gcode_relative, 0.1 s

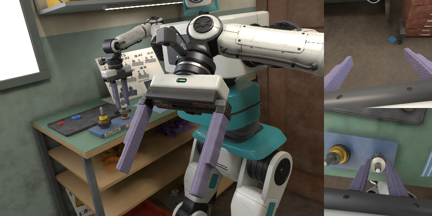R 185 -430 94, 0 0 -100, -99 -10 0, 36. L 511 319 210, 69 20 -69, 29 -96 0, 128. Base. Camera 687 615 429, -53 -78 -31, -79 59 -14

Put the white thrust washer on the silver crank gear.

T1 G91 G1 X0.0 Y0.0 Z-2.2 A0.0 B0.0 C0.0 S31.4
